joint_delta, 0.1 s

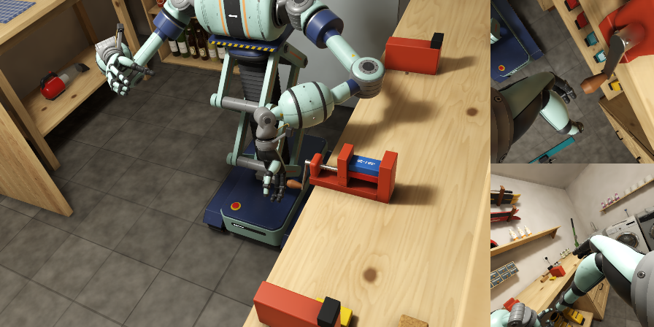R joints 46 32 -19 116 -110 52 -121, 557 -65 1121, 4 95 -31, 95 6 32, 96, tips 15 -12 123, 21 106 124, 4 106 125, -13 107 122. L joints 67 56 -74 105 53 -82 -128, 605 335 823, 86 13 -50, 51 -9 86, 52, tips 15 -13 124, 25 -80 126, 5 -79 126, -10 -40 66. Torso joints 308. Camera 1327 793 1794, -58 -42 -70, -45 88 -16

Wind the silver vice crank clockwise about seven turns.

R498500500501500499499500 L497474477543476475568499t500500500i499501499m501500499 T501
